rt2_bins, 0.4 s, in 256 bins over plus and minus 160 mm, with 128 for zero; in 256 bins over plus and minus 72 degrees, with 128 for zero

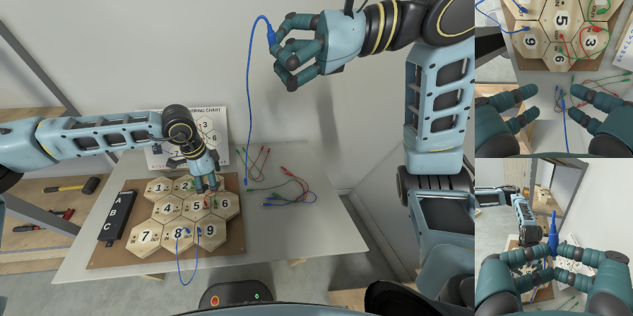R 437 -84 581, 29 91 -30, 93 -20 30, 5, tips 19 -10 107, 19 11 108, -19 5 106, -19 -5 106. L 419 43 253, 0 -23 -97, 100 0 0, 39, tips 19 28 112, 19 -28 112, -19 -28 112, -19 28 112. Base. Head -5 48. Camera 133 -7 671, 67 -6 -74, -9 -100 0

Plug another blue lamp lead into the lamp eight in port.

0 127 91 128 128 128 128 255 128 128 128 128 128 128 128 128 128 128 128 128 128 128 128 128 128 128 164 128 128 128 128 128 128 128 128 128 128 128 128 128 128 128 128 128
